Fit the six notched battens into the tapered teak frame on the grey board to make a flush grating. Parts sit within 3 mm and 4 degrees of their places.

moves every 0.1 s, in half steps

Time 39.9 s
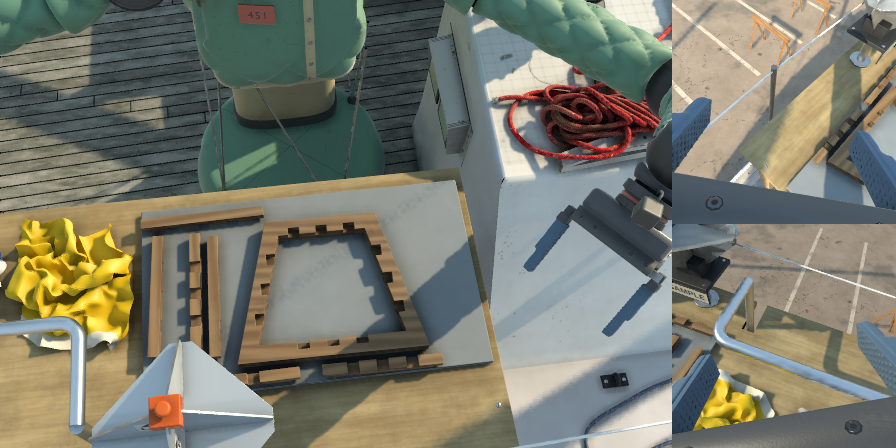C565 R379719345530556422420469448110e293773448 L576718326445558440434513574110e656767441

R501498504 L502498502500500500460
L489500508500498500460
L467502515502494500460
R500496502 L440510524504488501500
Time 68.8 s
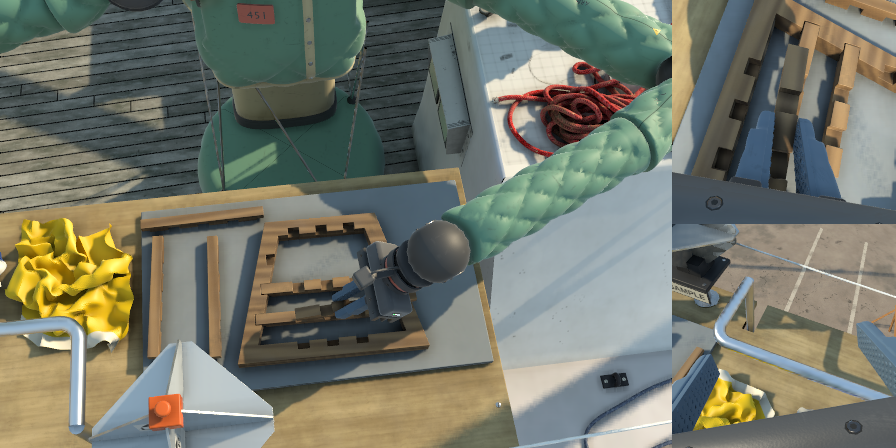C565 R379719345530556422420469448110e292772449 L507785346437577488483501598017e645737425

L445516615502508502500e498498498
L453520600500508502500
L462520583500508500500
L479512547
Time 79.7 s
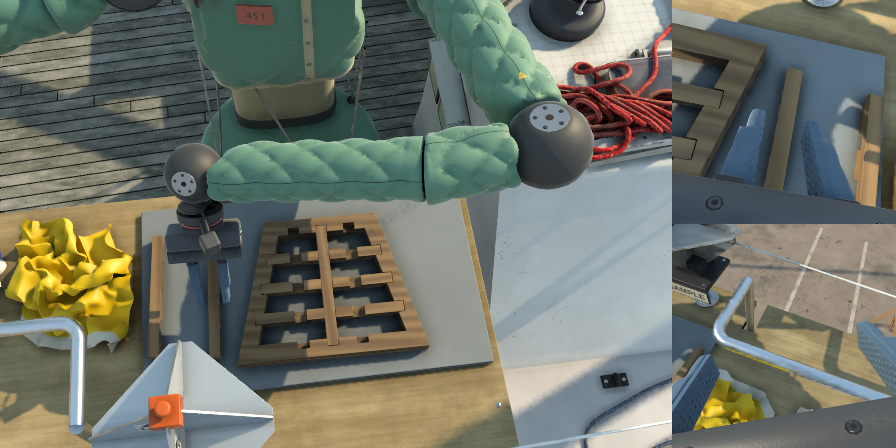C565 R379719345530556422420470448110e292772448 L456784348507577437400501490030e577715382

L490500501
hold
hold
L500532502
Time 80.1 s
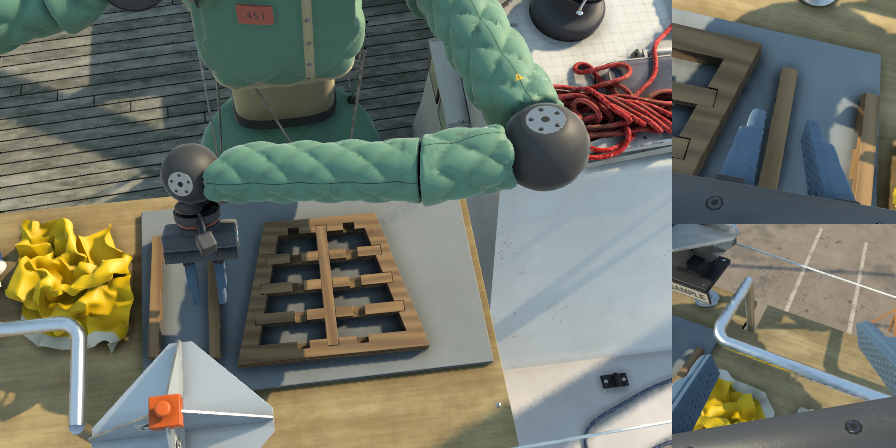C565 R379719345530556422420469448110e292772448 L456785348506577437400500491030e576715382

L500564502
L500564502e488542486
L502544502e491528491
L503522505e493516495
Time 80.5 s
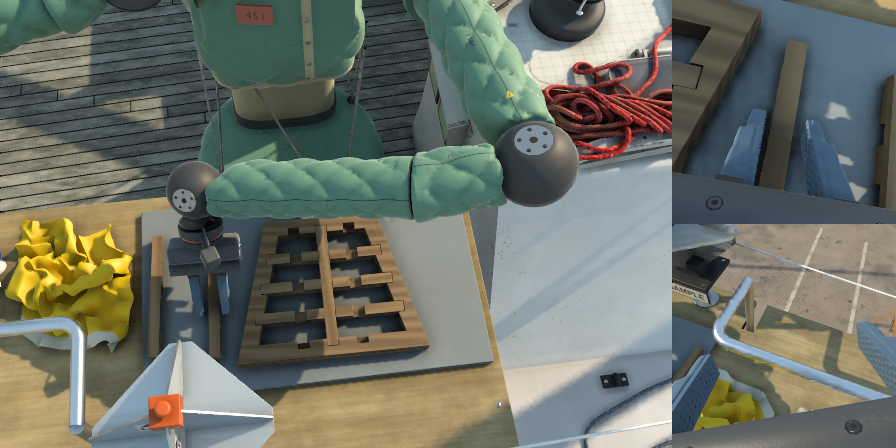C565 R379719345530556422420469448110e292772448 L456798348506577437400500491030e574722380

L504506503
hold
hold
L502498502500500500470
hold
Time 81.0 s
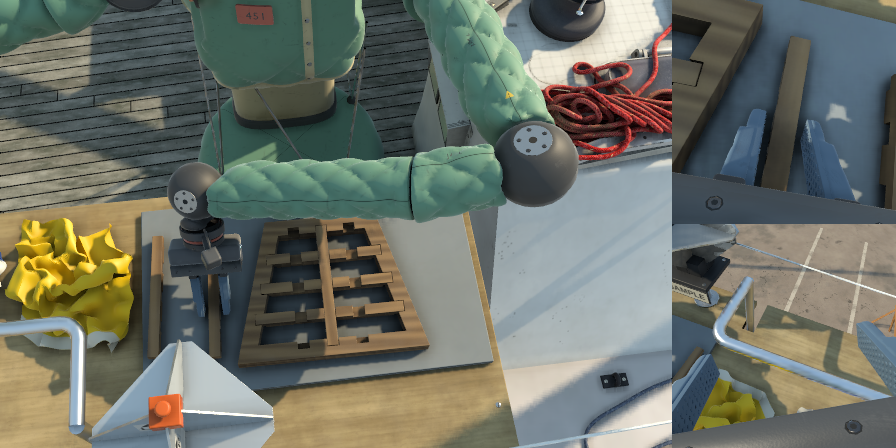C565 R379719345530556422420469448110e292772448 L456798348506577437400500491030e574723380

hold
hold
hold
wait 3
L500484502
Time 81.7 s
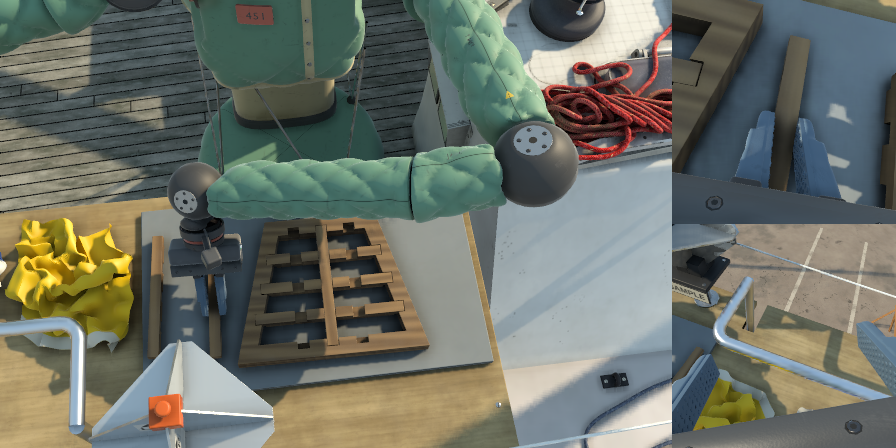C565 R379719345530556422420469448110e292772448 L456798348506577437400500491017e574723380

L502470502
L514452502
L532440505
L564450507e561478525
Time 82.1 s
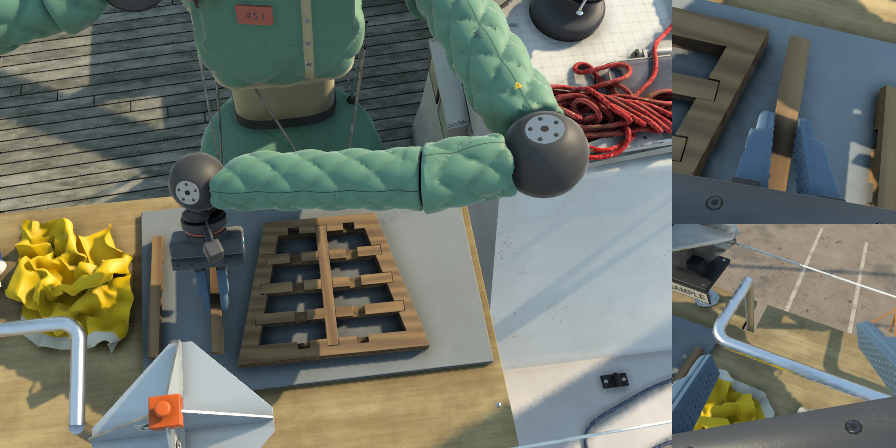C565 R379719345530556422420470448110e292772448 L459789348506577437400500491017e578718382

L595472512e588486535
L611492512e601502541
L612506510500498500500e599512543
L596516510e583518538
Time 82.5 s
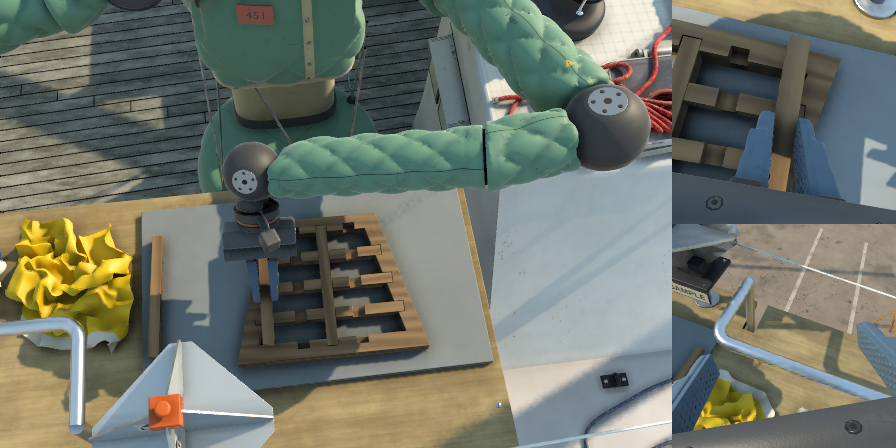C565 R379719345530556422420469448110e292772448 L481787351506577437400500491017e600717391

L578518507e568516534
L546512507e536516517
Le508508503
hold
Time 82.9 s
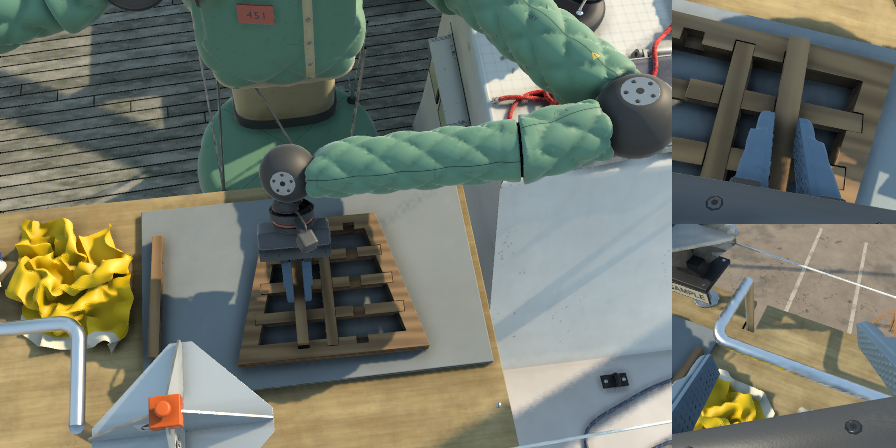C565 R379719345530556422420469448110e292772449 L491790352506577437400500490017e610719396

hold
L502506502
L502516502500500502500
L502520502
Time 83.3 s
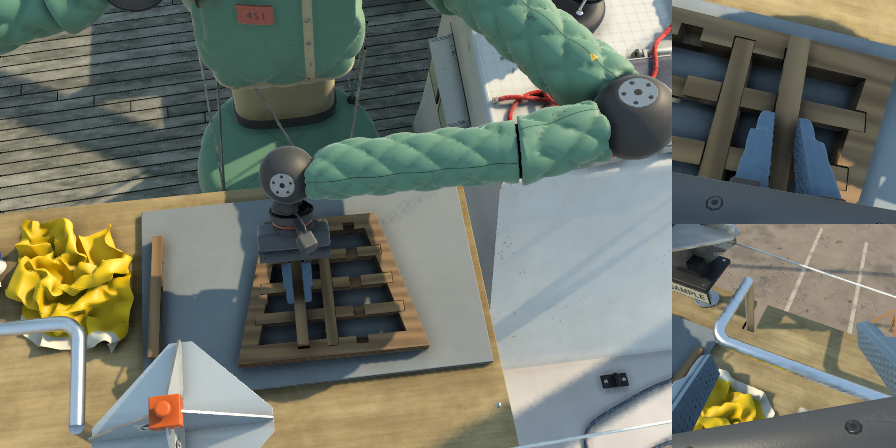C565 R379719345530556422420469448110e292772448 L491792352506577437400500490017e610720396

L502518502
L502514502
L502512502
L502512502
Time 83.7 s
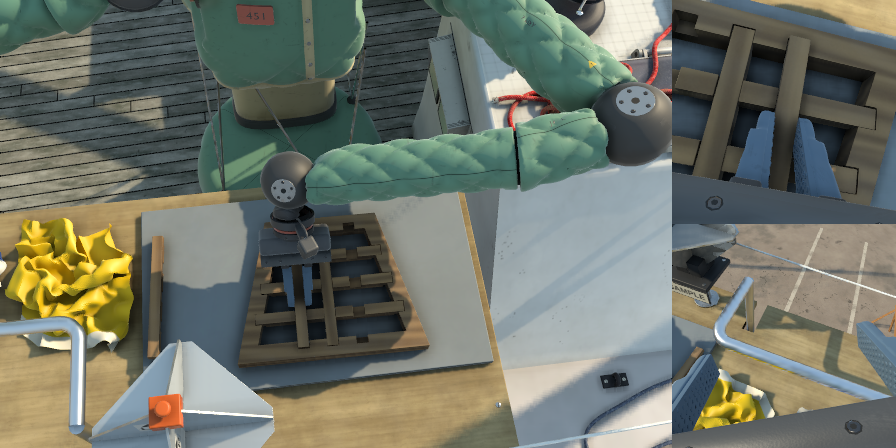C565 R379719345530556422420469448110e292772448 L491795351506577437400500490017e610723395

L502510502
hold
hold
L502502502500500500513
L502500502
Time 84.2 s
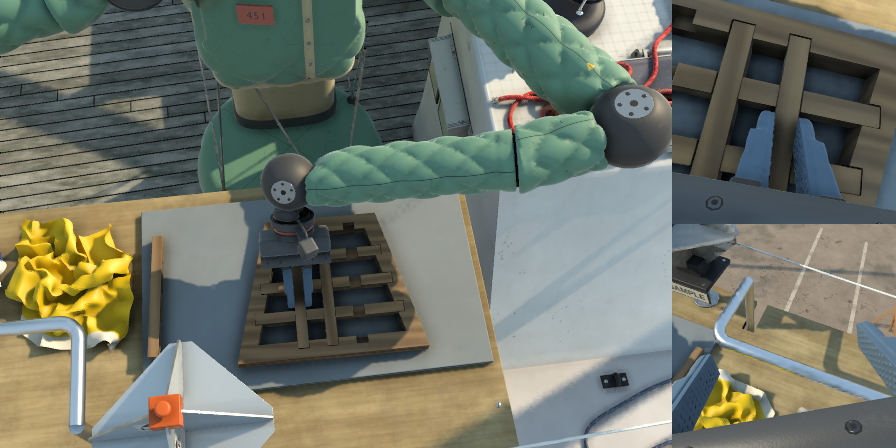C565 R379719345530556422420469448110e292772448 L491797352506577437400500490017e610724395

hold
L500494500
L500484502
L500474502e494488499
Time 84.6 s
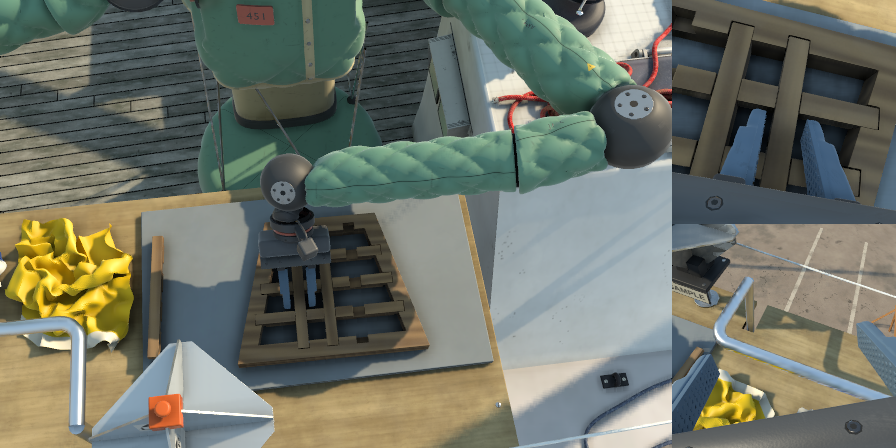C565 R379719345530556422420469448110e292772448 L491796351506577437400500490030e610723395

L488456502e486476496
L470440500e469466489
L436444499e437468473
L406456496500502500500e407476458
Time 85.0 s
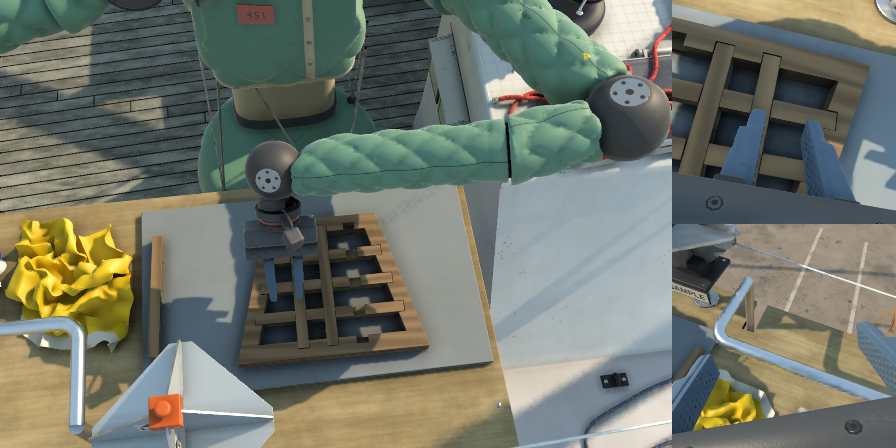C565 R379719345529556422420469448110e292772449 L483786351506577437400500490030e603716393

L392472494e394488452
L391482496498502500500e392496454
L393492499e389502458
L393494497498502502500e390504464
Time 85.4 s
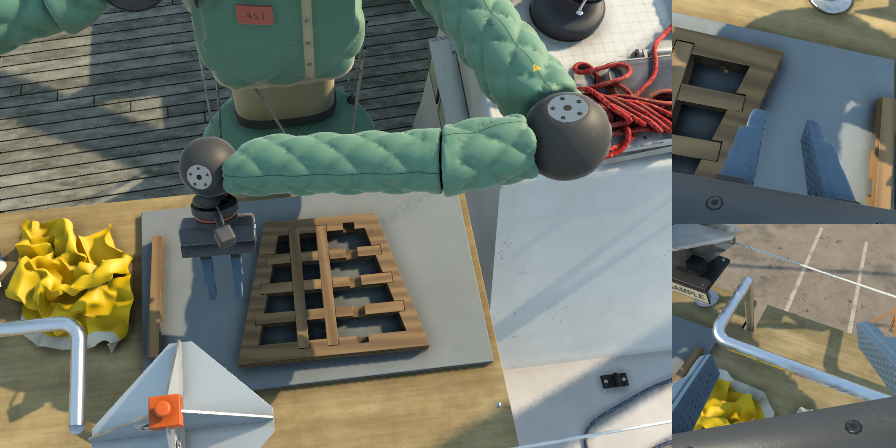C565 R379719345530556423420470448110e292772448 L460782350506577436400500491030e580713384

L393498497498504502500
L393502496
L406508496498502500500
L424510497
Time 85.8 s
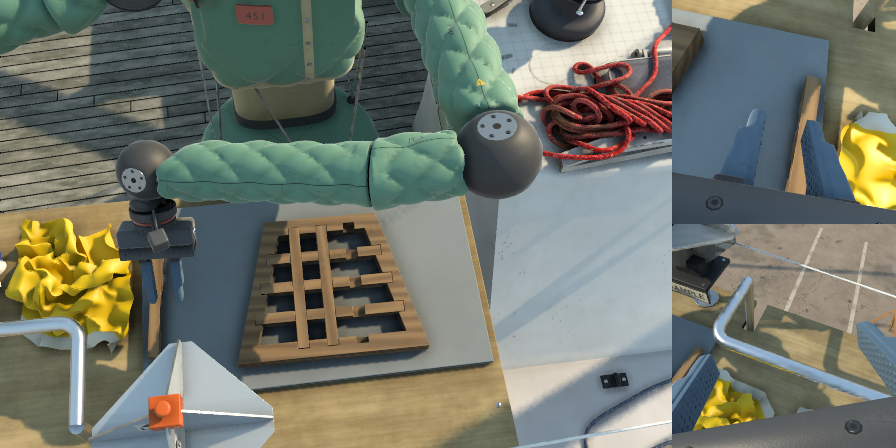C565 R379719345529556423420469448110e292771448 L437783348505576436400500493030e557715378

L460506500e453510491
hold
hold
hold
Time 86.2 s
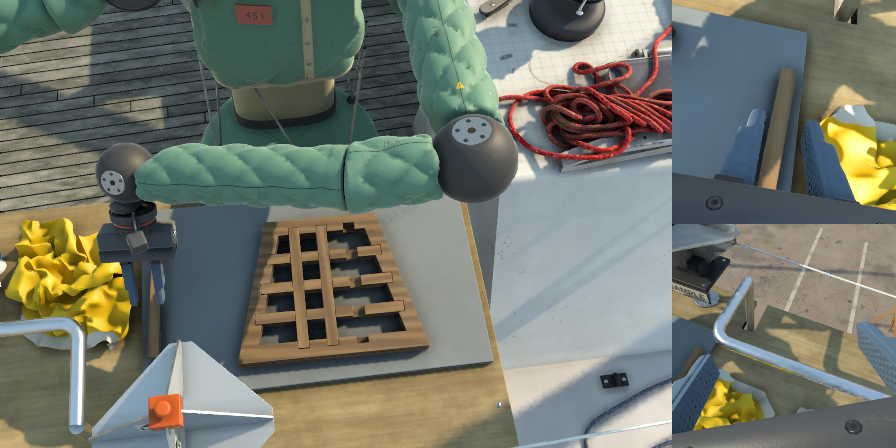C565 R379719345530556422420469448110e292771448 L431784348504576435400500493030e552715377

L502532502
L500564502
L500564502500502500500
L502546502
